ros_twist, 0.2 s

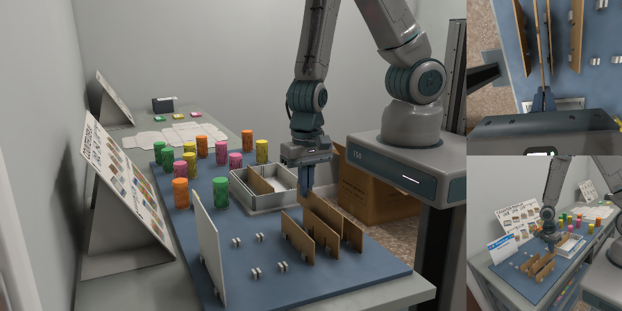R 405 53 91, 0 0 -100, 100 -3 0, 2. Camera 827 777 467, -31 -90 -32, -94 34 -5

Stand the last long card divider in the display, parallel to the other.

twist: {linear: {x: -0.010, y: -0.191, z: 0.175}, angular: {x: 0.00, y: 0.00, z: 0.00}}
gripper: {position: 0.000}
